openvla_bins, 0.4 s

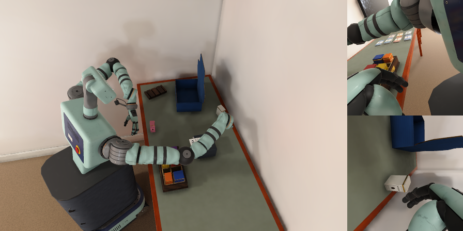R 335 34 1406, 59 39 71, -28 -73 63, 70, tips 13 -2 104, 20 80 106, 5 80 106. L -252 78 1323, -37 82 44, -66 -56 49, 70, tips 13 2 104, 20 -80 106, 5 -80 106. Base. Camera 1956, 0 -66 -75

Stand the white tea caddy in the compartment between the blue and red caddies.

128 128 128 128 128 128 221 128 128 128 128 128 128 128 128 128 128 128 128 128 128 128 222 128 128 128 128 128 128 128 128 128 124 109 159
